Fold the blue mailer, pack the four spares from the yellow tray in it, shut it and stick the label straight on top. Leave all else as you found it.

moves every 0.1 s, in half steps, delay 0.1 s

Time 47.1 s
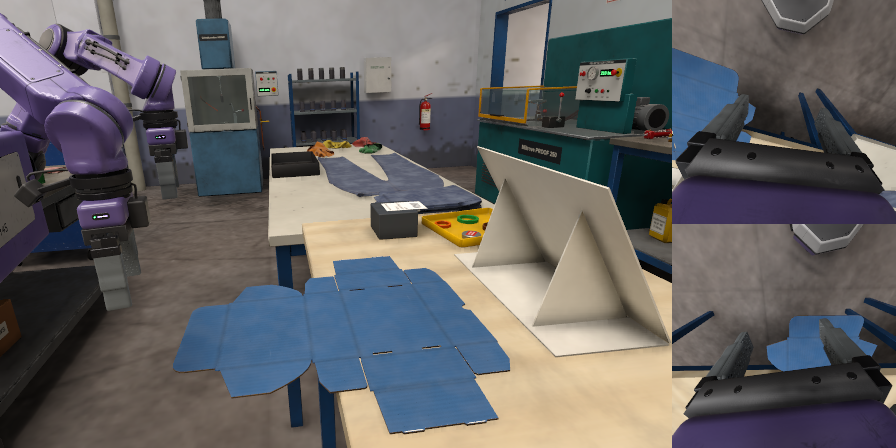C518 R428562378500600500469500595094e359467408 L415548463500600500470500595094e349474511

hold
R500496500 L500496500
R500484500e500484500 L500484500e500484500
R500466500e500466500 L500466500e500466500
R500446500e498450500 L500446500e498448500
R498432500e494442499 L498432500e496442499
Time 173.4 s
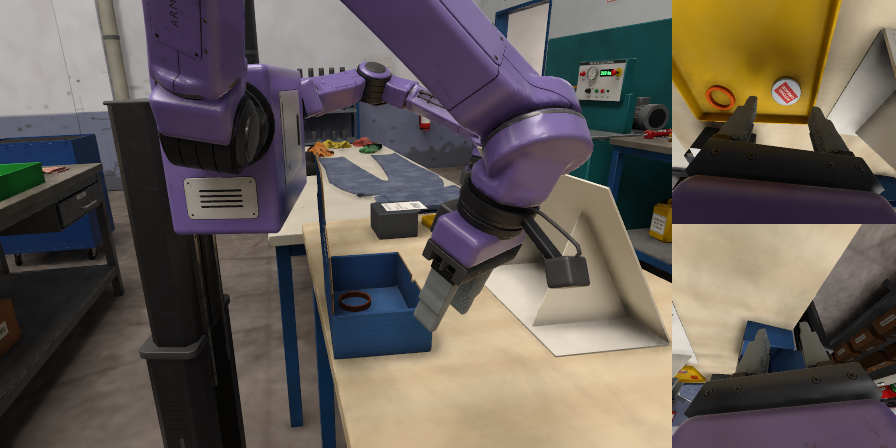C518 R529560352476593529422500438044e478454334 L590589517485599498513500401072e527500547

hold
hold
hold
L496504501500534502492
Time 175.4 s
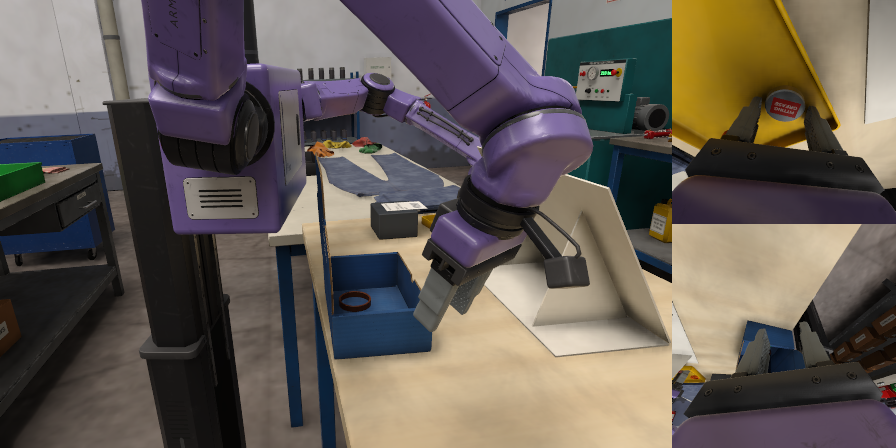C518 R529560352476593529422500438044e478454334 L588598518486599507454500411058e528505546

L500500500500500500497
hold
L500500500500500500497
hold
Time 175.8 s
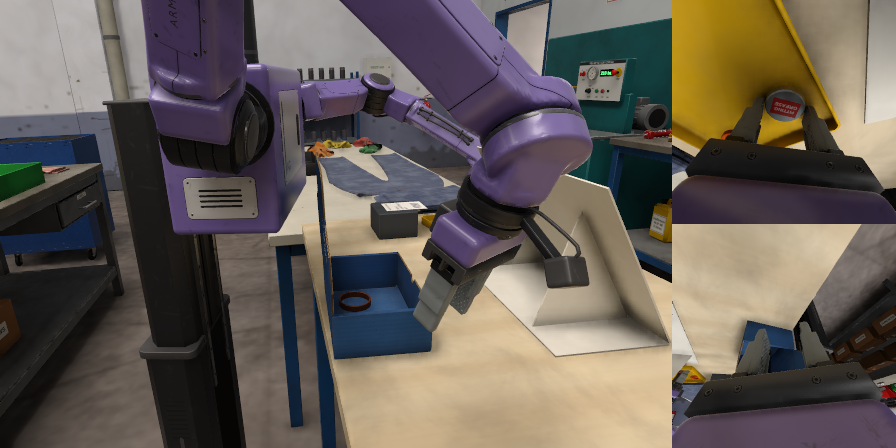C518 R529560352476593529422500438044e478454334 L588598518486599507454500411052e528505546

L500500500500500500497
hold
L500500500500500500497
hold
L500490500
L500444500
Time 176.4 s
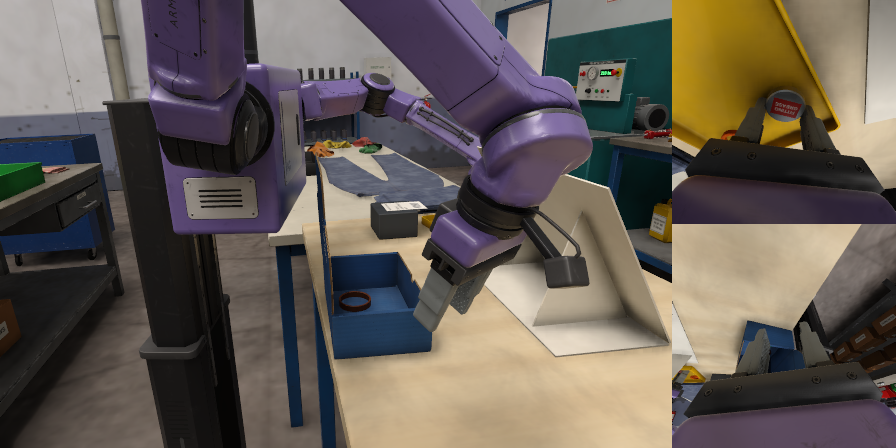C518 R529560352476593529422500438044e478454334 L588598518486599507454500411049e528505546

L497392496500498500500
L478360480500494500500
L444362456500488500500e456434533
L376402431500484502500e437448550
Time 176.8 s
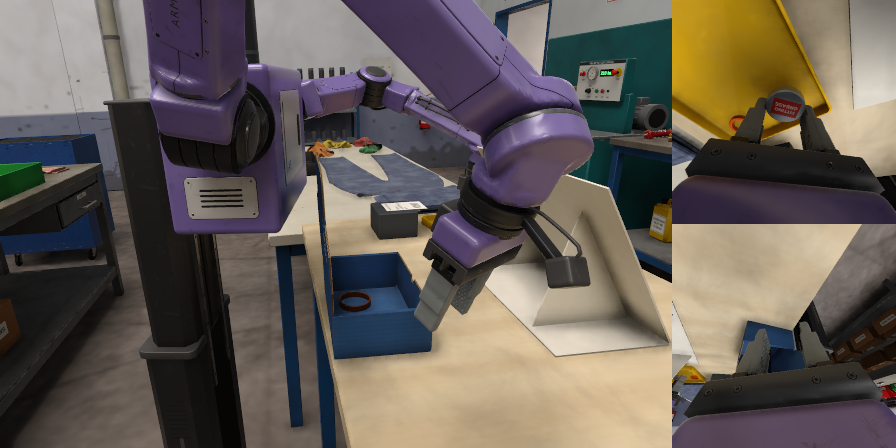C518 R529560352476593529422500438044e478454334 L586583517487599507455500411048e524496550

L311444414500480502500e419466563
L272478403500478502500e417480562
L316492398500476502500e457482529
L385498395500472502500
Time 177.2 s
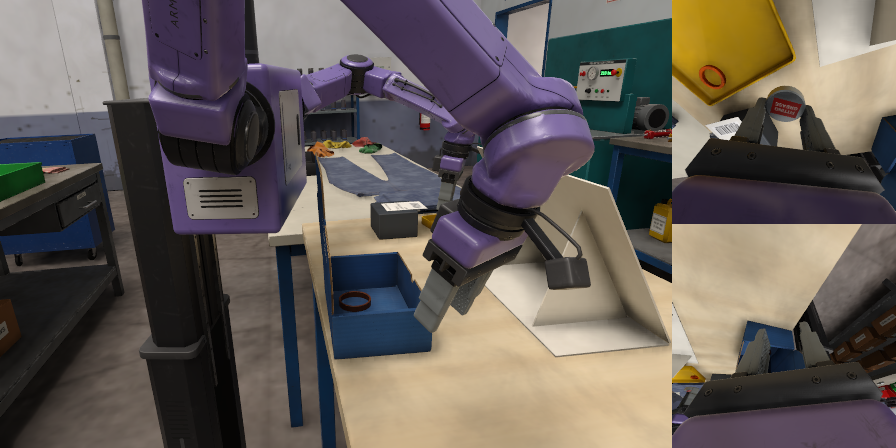C518 R529560352476593529422500438044e478454334 L559574504486599506465501406048e512491559

L454500393500468502500
L482500391498468502500
L459500388498466502500
L419500384498468500500e543468440
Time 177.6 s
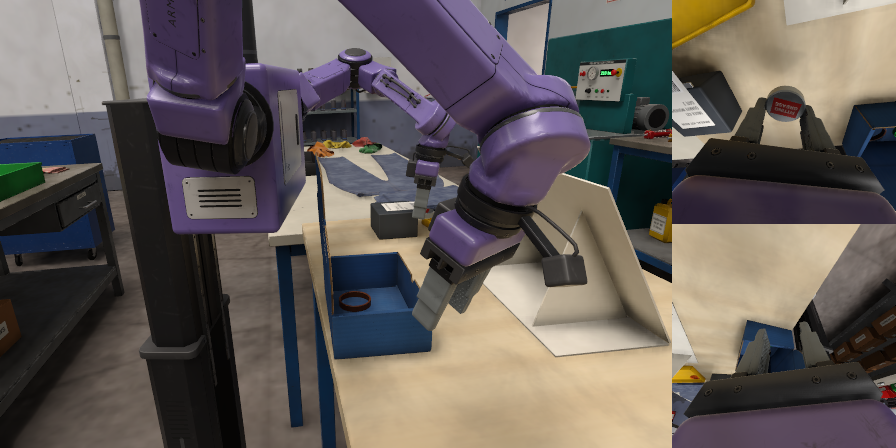C518 R529560352476593529422500438044e478454334 L550574487485599504481501402048e520486551

L382498381498466500500e540466435
L369498377498468500500e543464422
L377498368498470500500e552460396
L399500355500474500500e559464368
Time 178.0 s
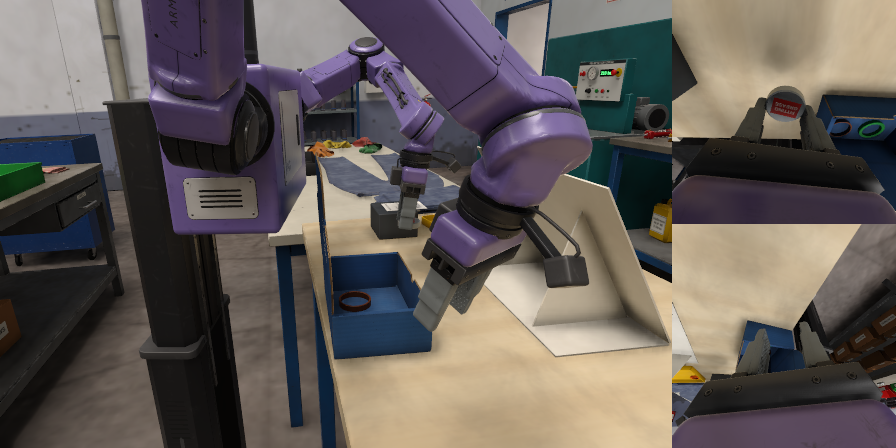C518 R529559352476593529422500438044e478454334 L533573469485599501498500400048e526480539

L433500340500482502500
L464502330
L486500321
L496506319e534524334
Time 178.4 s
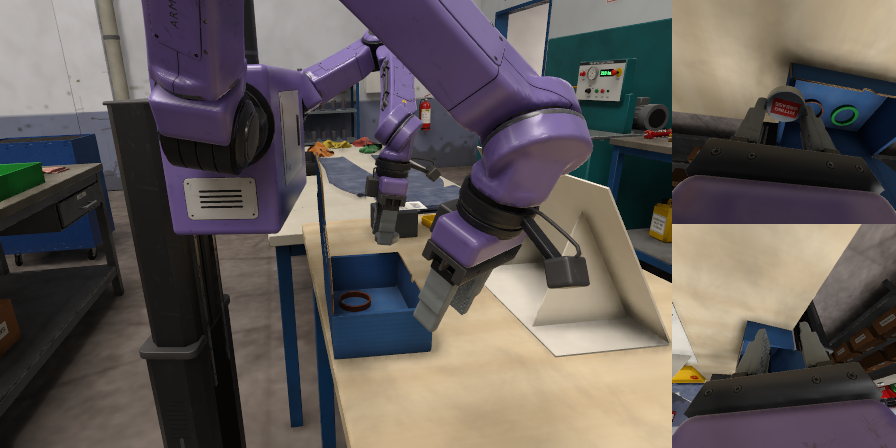C518 R529560352476593529422500438044e478454334 L522574444485599500508502400048e535477513

L501534334
L500570359
L501616406
L500640449496500499500e514590420
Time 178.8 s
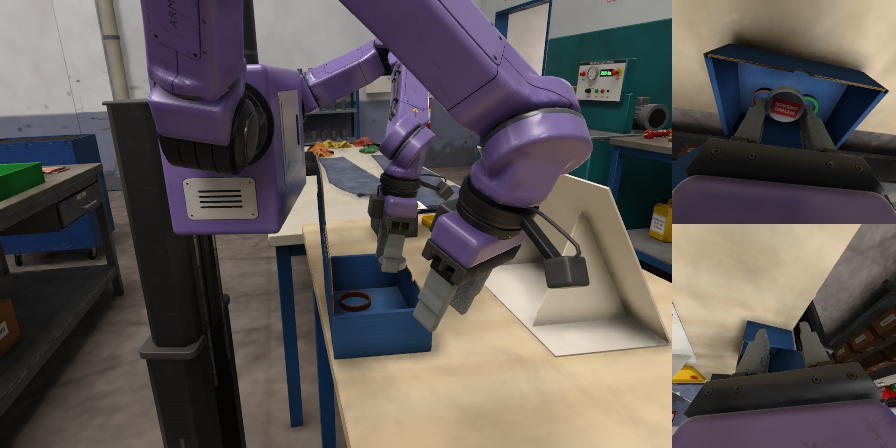C518 R529560352476593529422500438044e478454334 L522580419484599501508502400048e538485489

L500624482e514580456
L499584496
L500542500
hold
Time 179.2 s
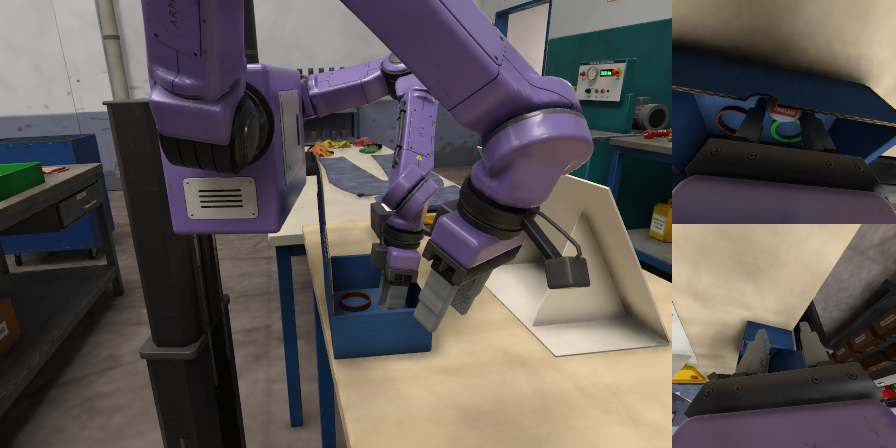C518 R529560352476593529422500438044e478454334 L522597415484599499508501400048e540495484

hold
hold
hold
hold
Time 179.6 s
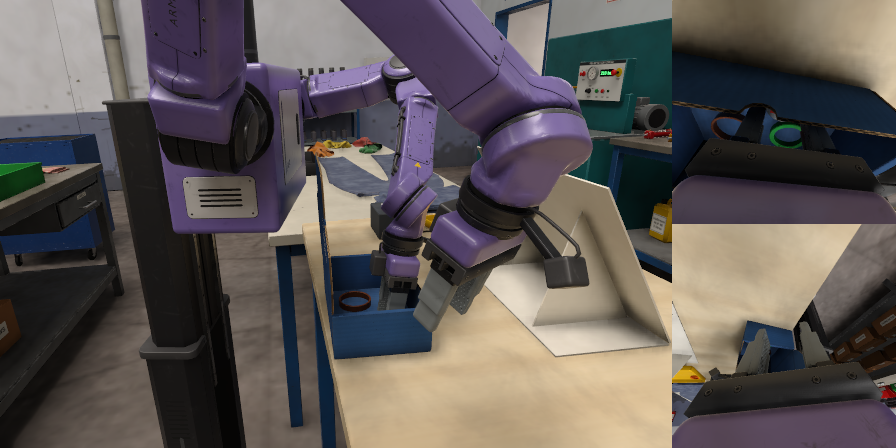C518 R529560352476593529422500438044e478454334 L522599415485599499508500400048e540496484

L500500500500500500510
hold
hold
hold
L500470500
